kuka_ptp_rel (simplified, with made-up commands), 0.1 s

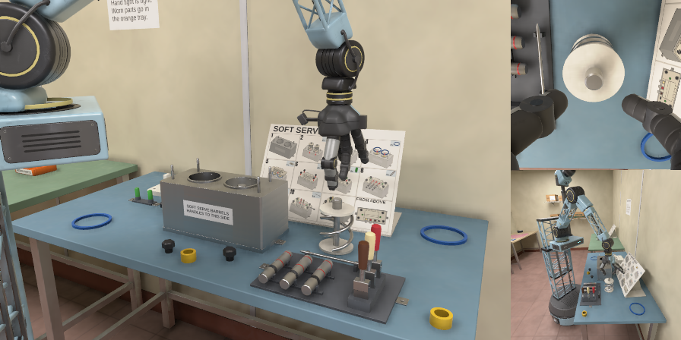R joints 11 43 13 108 -16 29 -26, 701 -1 194, 3 2 -100, 78 62 3, 52, tips 0 -40 175, 30 124 157, 0 36 178, -30 125 157. Torso joints 607. Base. Camera 147 -847 486, 36 90 -26, 93 -38 -3

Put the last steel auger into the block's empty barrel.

PTP_REL {A1 -0.27, A2 1.13, A3 -0.38, A4 -0.28, A5 -0.25, A6 -0.83, A7 0.15}
GRIP(51.2)
SET_middle({middle_x 0.0, middle_y -1.1, middle_z 0.1})
